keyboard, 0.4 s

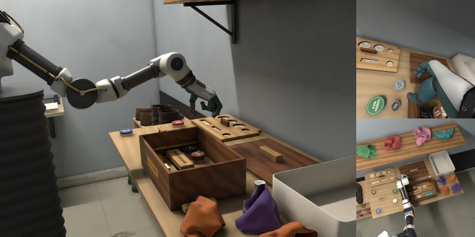R 75 330 1217, -3 97 24, 100 4 -4, 53, tips 15 13 125, 23 81 125, 6 81 125, -10 41 66, -21 39 59. Base. Camera 476, -2 27 96, 100 6 0

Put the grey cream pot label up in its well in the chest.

> d7 f63 w31 k1 q6 l2
